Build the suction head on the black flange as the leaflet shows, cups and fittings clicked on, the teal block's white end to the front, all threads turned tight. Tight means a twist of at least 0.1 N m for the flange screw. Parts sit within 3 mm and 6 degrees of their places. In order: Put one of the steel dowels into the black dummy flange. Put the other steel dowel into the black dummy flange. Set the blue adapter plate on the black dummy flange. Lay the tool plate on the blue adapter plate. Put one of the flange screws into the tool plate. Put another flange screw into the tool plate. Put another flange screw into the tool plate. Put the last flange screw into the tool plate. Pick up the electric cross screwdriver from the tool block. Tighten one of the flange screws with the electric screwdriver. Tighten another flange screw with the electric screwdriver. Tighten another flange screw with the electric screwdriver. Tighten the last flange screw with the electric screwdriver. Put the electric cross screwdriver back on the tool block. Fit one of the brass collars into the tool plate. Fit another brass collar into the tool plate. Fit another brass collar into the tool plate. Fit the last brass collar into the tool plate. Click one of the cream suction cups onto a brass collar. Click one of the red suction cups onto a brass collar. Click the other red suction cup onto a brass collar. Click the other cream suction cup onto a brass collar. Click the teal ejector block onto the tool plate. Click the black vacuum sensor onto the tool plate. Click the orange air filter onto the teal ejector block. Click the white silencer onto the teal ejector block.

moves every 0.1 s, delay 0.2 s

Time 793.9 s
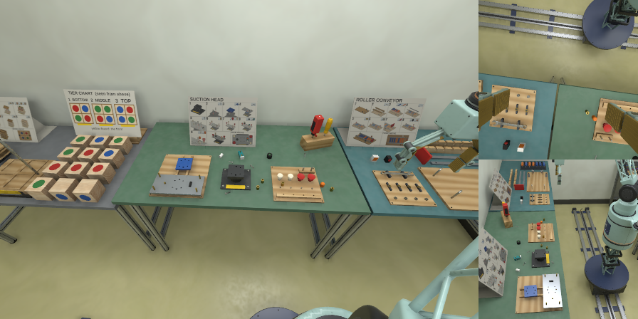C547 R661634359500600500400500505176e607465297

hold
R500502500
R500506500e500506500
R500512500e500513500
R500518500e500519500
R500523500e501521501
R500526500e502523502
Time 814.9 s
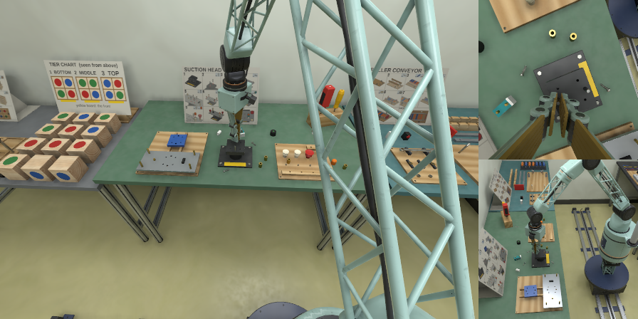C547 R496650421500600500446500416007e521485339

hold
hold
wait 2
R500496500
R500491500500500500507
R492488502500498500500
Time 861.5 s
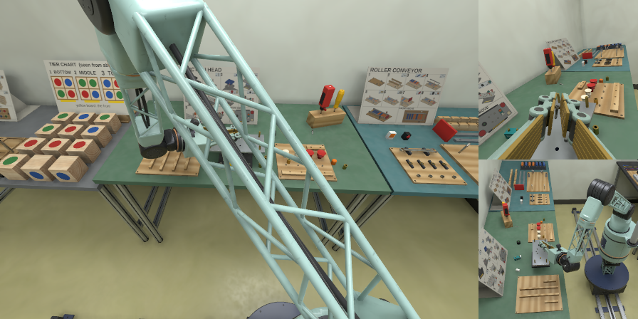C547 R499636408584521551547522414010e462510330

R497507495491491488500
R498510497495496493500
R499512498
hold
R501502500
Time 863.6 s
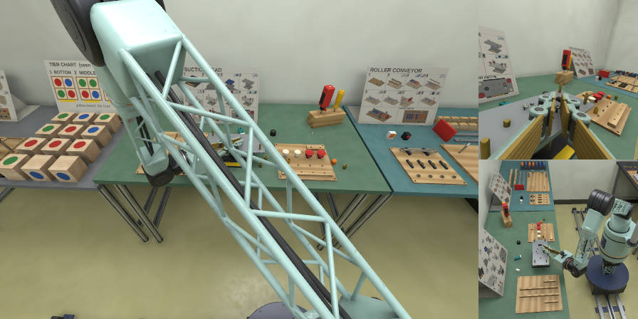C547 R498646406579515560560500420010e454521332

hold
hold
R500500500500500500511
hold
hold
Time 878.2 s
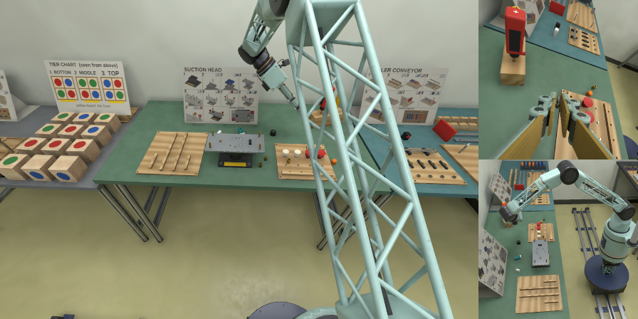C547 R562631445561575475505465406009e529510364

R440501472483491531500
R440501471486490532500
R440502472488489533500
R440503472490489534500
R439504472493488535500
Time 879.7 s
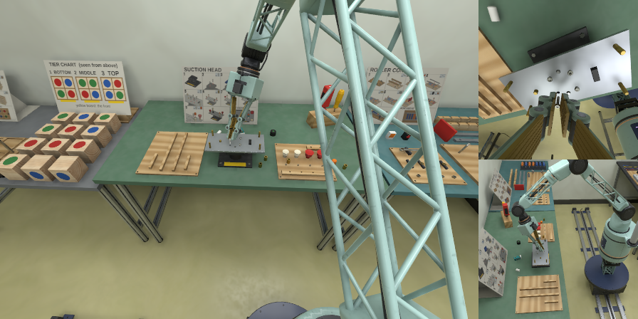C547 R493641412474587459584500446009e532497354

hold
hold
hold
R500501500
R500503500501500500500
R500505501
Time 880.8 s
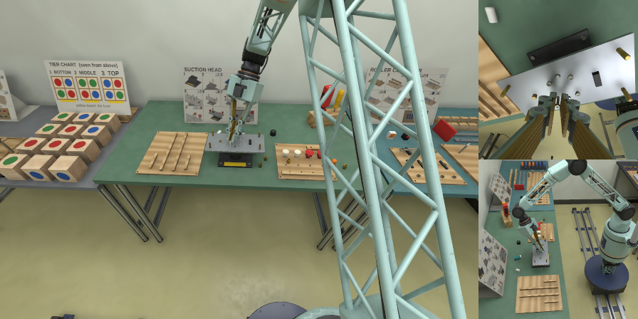C547 R493644413474588460584501446009e532498355

R500504500
hold
hold
R500500500500500500511
hold
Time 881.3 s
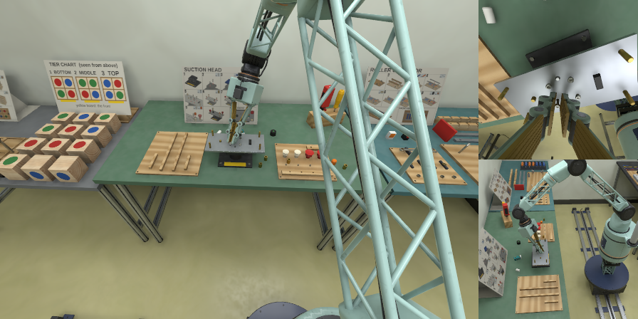C547 R493645413474588460584501446009e531498355

hold
hold
R500499500
R500495500
R502489501
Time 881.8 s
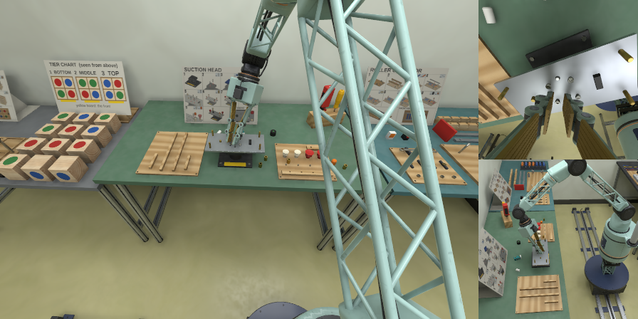C547 R493645413474588460584501446021e531498355

R512485507501502499503
R524482514501504499506
R538481521502506498500
R547481527502507498504
R553481530502508497500
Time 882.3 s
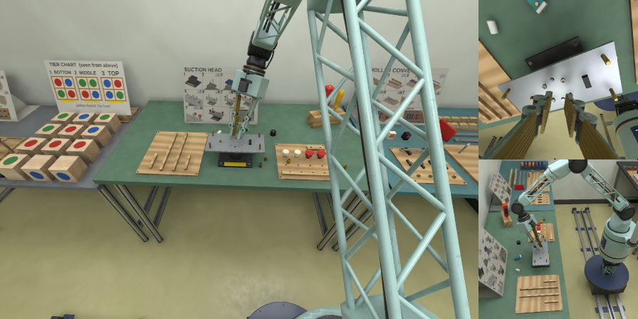C547 R502637418474589463581500442027e538495353

R555482532503508496503
R555482532503509496500
R556482532503509496504
R557484532503509496500
R556483532504509495504
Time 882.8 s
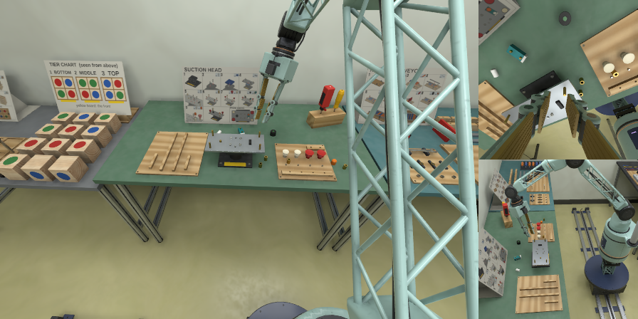C547 R534626436473592472570499429038e554495354

R556484533504509495500
R556484533503510495504
R556486533503510495500
R556487533504510495504
R556487533504510494500
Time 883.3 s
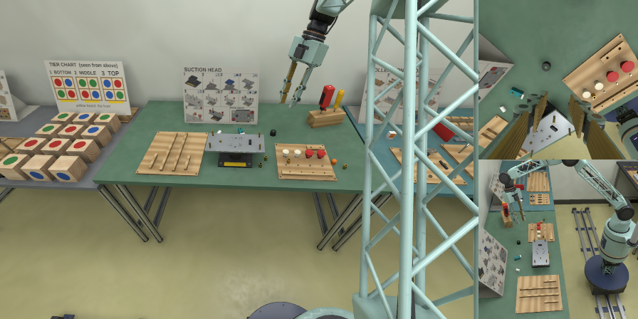C547 R561618452475595481557498418046e569500357

R557488533504511494504
R557489533503511494500
R557488533503511495503
R555490534504511495500
R553491531504510495503
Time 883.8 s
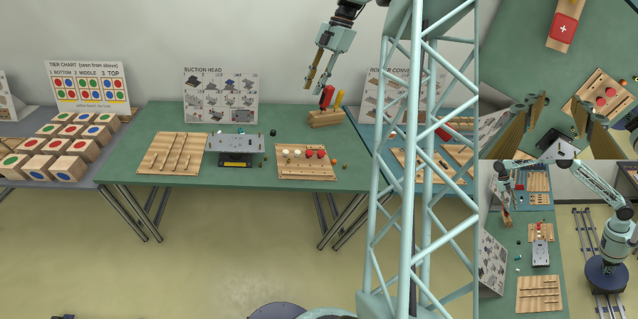C547 R592611469480597489540498408057e583511364

R545493527503509495500
R536497522503508496500
R521503513
R508508506
R500508503501500498500
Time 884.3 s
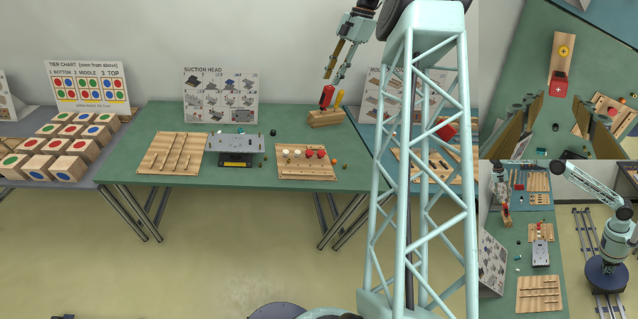C547 R613607481484599496526500404060e593527372

hold
hold
R500500500
R500501500
R500503500
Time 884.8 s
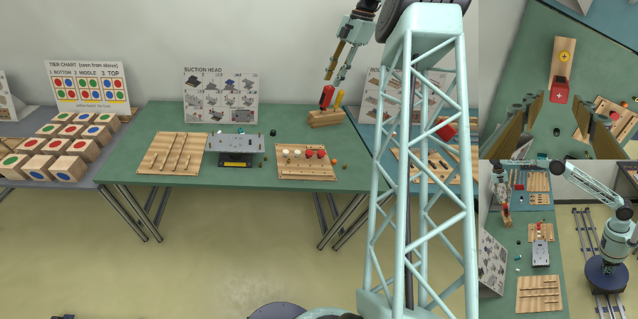C547 R613609482486599496526500404060e592526371

R500508500501501500500
R500515499
R500520498
R500522499501500500500
R500521500
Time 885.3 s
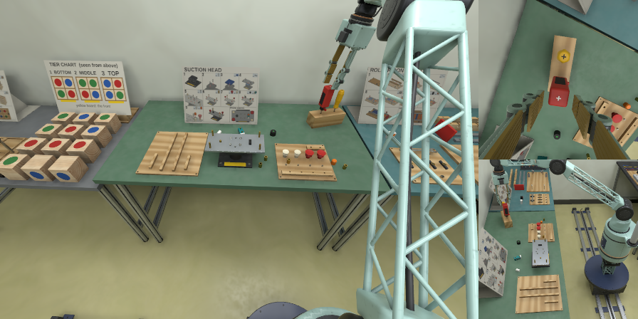C547 R613615482486599497525501403060e593525371

R500519500
R500519500
R500519500
R500518500
R500516500
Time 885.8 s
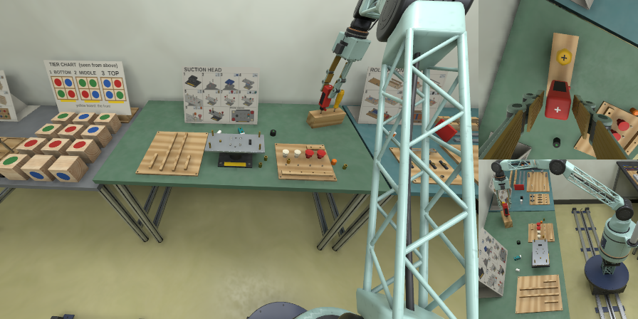C547 R613626482486599498526501403060e593526371

R500511500
hold
hold
R500500500
R500501500500500500470
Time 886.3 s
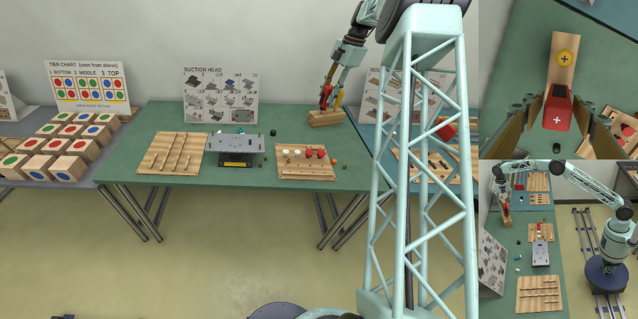C547 R613631482486599498525502403060e593527372

hold
hold
hold
hold
hold
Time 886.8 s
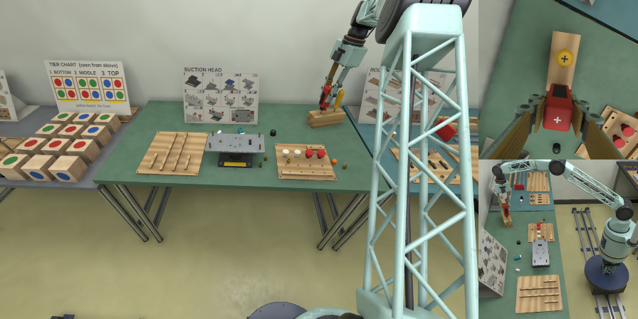C547 R613631482486599498526502403042e593527372

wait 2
R500494500
R500488500
R500478500
R500471500
R500467500
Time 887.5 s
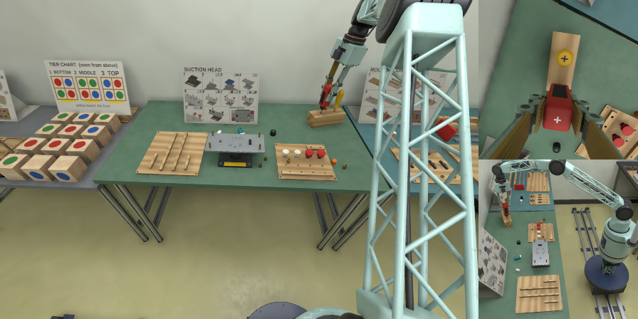C547 R613628481486599498525502403041e593525371

R501467500
R500466500
R498466498
R483469490
R466475481
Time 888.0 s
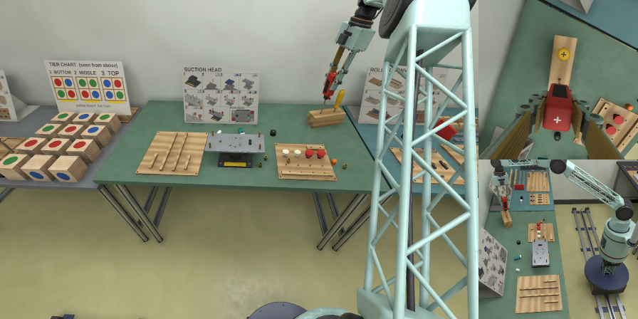C547 R613611481486599498525502403041e592522369

R451481474
R445487470
R444492468
R444493468
R443494469
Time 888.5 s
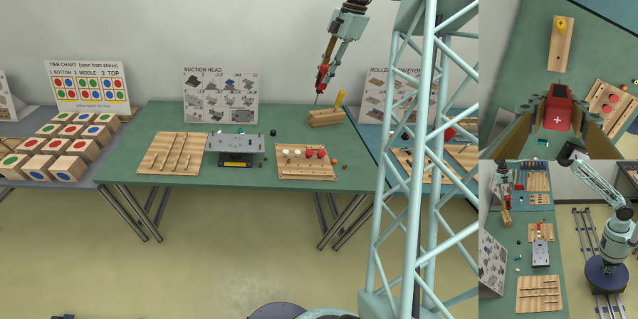C547 R592602470487599499525502403041e577498354

R443495469
R444496469
R444496468
R443497469498500502500
R443499469
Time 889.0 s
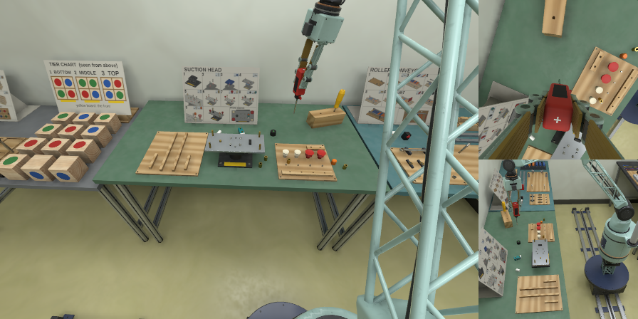C547 R561600453487599499525503403041e561481339

R443500469
R443500469498499501500
R443501469
R443502469
R445502470498500502500
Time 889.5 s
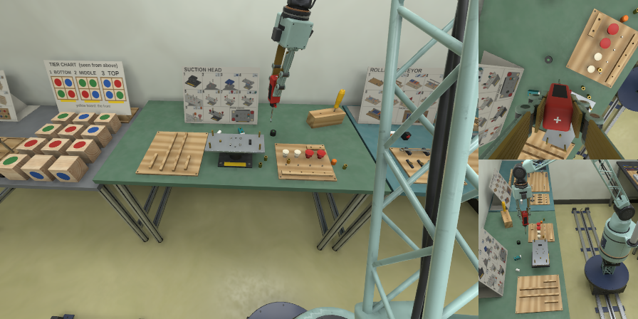C547 R531600436487599498526502403041e547472327

R448502472
R456504477
R466504482
R482508491
R494510497
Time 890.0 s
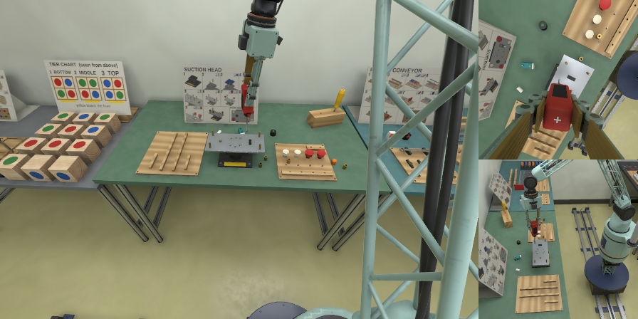C547 R505603421486599497526501403041e536468319

hold
hold
R501499501
hold
hold
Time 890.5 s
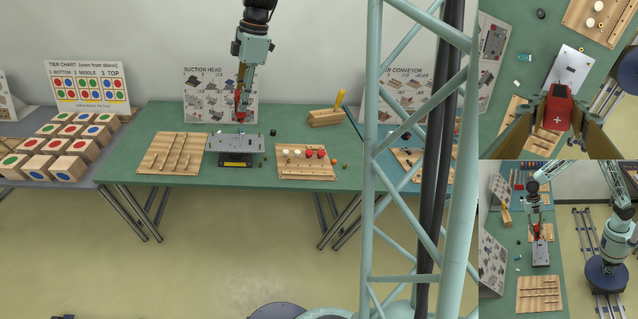C547 R502606419485599496526500403041e536468320

hold
R500500500
R500502500500500499500
R500504499501500499500
R500505499
R501505500
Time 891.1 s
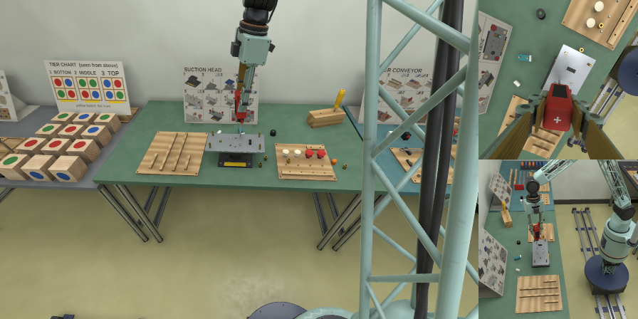C547 R502607419486599496526500403041e535469320

hold
hold
hold
hold
hold
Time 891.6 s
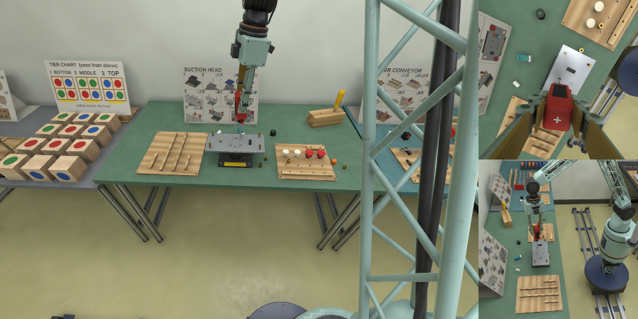C547 R502607419485599496526500403041e535469321

hold
R500505500
hold
hold
hold
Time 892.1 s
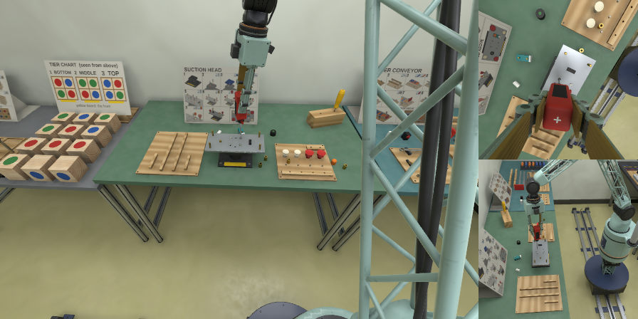C547 R502608419486599496526500403041e535469321

hold
hold
R500505500
hold
hold
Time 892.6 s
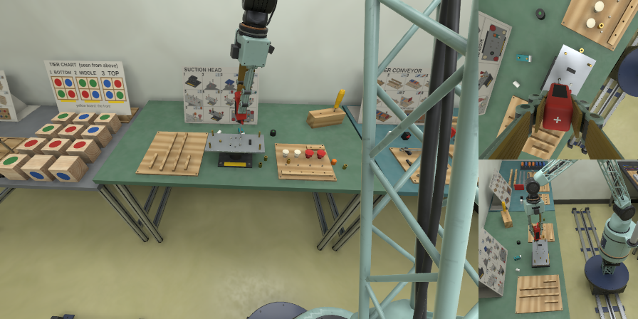C547 R502608419486599497526500403041e535469321

hold
hold
hold
R500505500
hold
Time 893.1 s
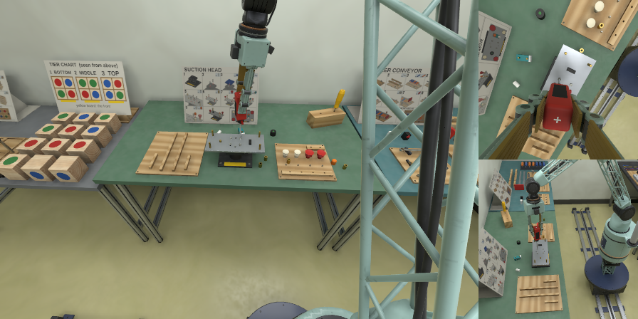C547 R502608419486599497526500403041e535469321

hold
hold
hold
R501505500
hold
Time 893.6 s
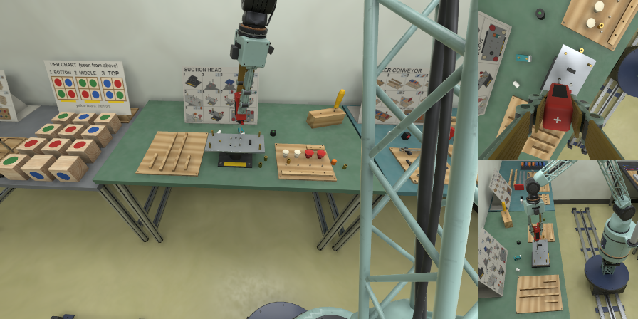C547 R502608419486599497526500403041e535469321

hold
hold
hold
R500505500
hold
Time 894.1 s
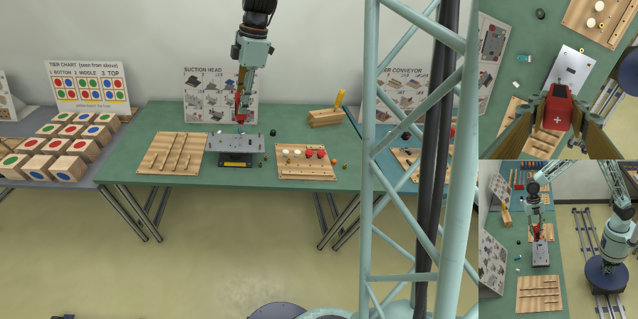C547 R502608419485599497526500403041e535469321

R500505500
hold
R500505501
hold
R500506500
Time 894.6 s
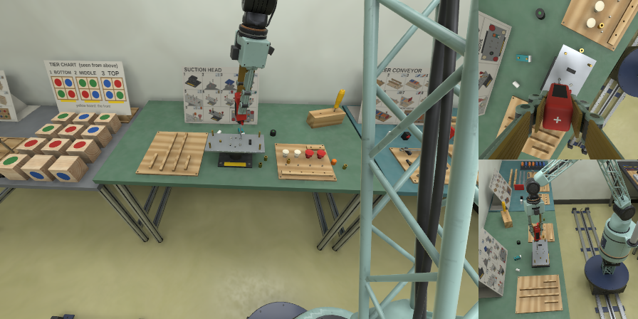C547 R502609419486599497526500403041e535469321

hold
hold
hold
hold
hold
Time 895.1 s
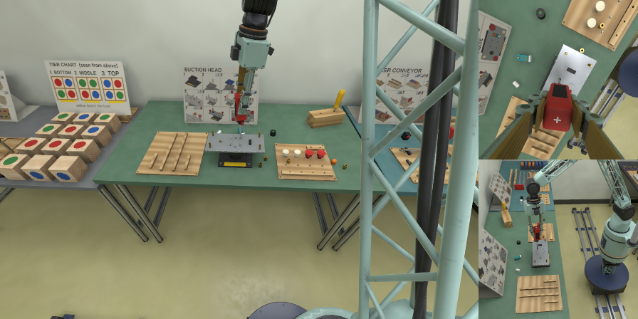C547 R502609419486599497527501404041e535469321

hold
hold
hold
R501504500
hold
hold
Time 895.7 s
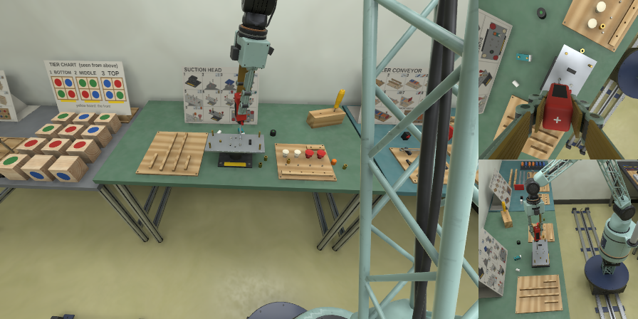C547 R502609419486599496528501404041e535469321

R500500500
R500495500
R500491500
R500488500
R497484497
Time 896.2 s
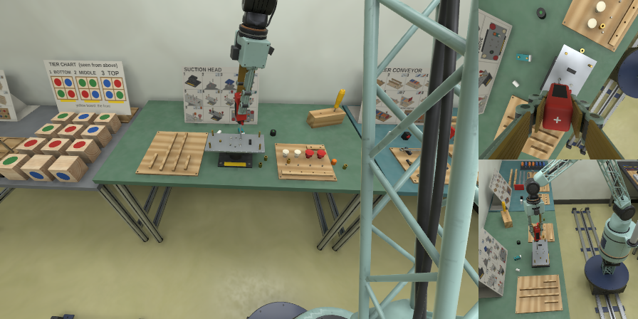C547 R502609419486599496527500404041e535469320

R491481492
R479480480
R470483472
R476502478
R486509487
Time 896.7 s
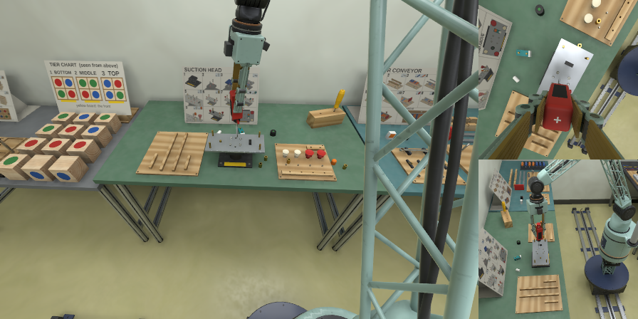C547 R494603413486599499525502403041e532465313

R495505494
hold
hold
hold
R500500500
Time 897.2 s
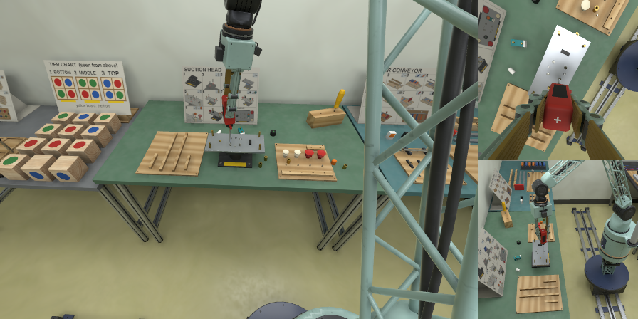C547 R490606409486599497526501403041e531465312

R500502500499500500500
R500504500
R500505500
R500504500
R500504500
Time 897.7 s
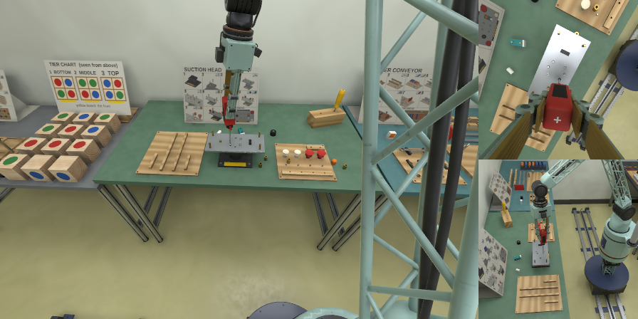C547 R490607409485599496526500403041e531465314

R500504500
hold
R500505500
R500505500
hold
